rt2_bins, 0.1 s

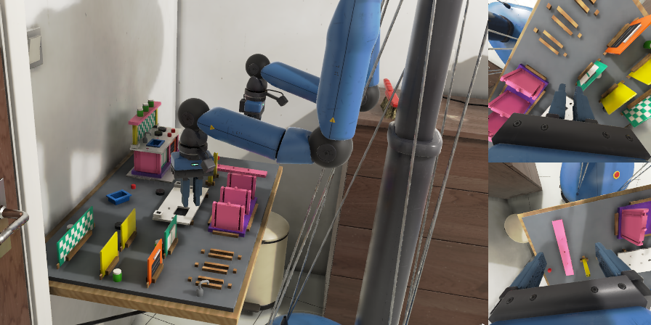R 327 -259 916, 0 0 -100, 0 100 0, 94. L 399 179 895, 0 0 -100, 87 49 0, 18. Base. Camera 76 1354 1536, 15 -90 -40, -98 -20 7

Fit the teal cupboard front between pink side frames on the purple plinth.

0 128 128 128 128 128 128 0 132 132 127 128 128 114 206 128 128 128
